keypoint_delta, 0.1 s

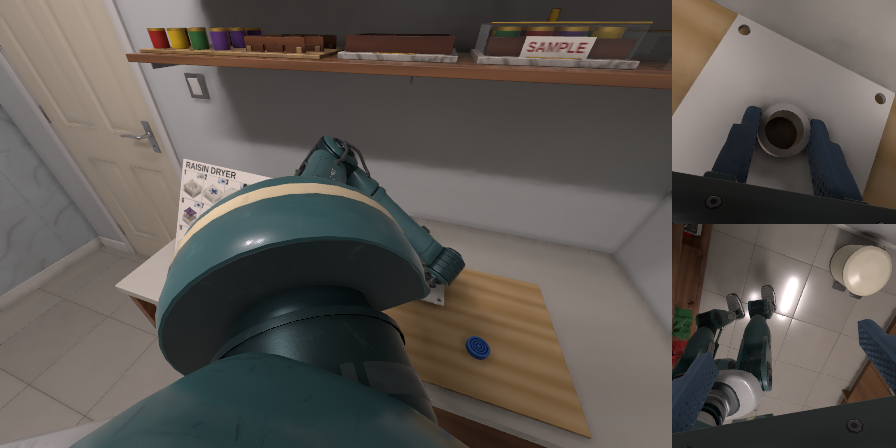R 317 111 -326, 0 100 0, 22 0 -98, 110. L 224 542 483, 4 77 63, 100 0 -7, 36. Base. Head 77 38. Camera 589, 0 62 79, 100 0 0

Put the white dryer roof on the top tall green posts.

R500500500 L493461510490500502510500500 E500500
